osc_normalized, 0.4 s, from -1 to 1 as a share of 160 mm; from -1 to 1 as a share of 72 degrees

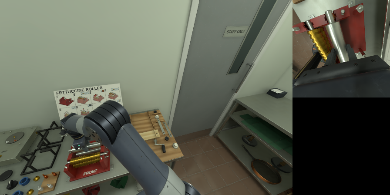R 444 395 130, 0 0 -100, 100 1 0, 35. Base. Camera 26 134 748, 78 -20 -59, -25 -97 0

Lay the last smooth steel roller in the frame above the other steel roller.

[0.001, -0.001, -0.088, 0.000, 0.000, 0.000, 0.52, 0.000, 0.000, 0.000]
